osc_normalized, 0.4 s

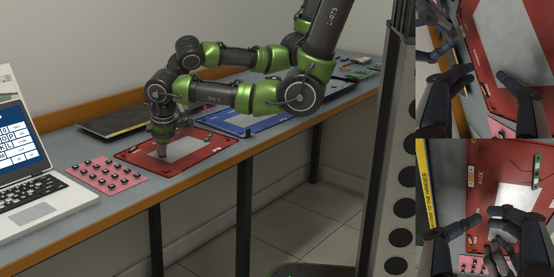R 545 -63 53, 0 0 -100, -95 32 0, 7, tips 0 -13 129, 12 12 131, -12 12 131. L 557 37 38, 27 -72 -64, -22 60 -77, 38, tips 0 29 147, 12 -26 146, -12 -26 146. Base. Camera 240 1326 605, 12 -91 -39, -99 -13 -1

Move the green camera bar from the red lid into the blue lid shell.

[-0.487, -0.062, -0.064, -0.001, -0.010, 0.128, 0.84, 0.000, 0.000, 0.000, 0.000, 0.000, 0.000, 0.000, 0.000, 0.000, -0.002, 0.000, 0.032, 0.000, 0.000, 0.000, -0.03, 0.000, -0.008, -0.002, 0.000, 0.000, 0.000, 0.000, 0.000, 0.000, 0.000, 0.000, 0.000]
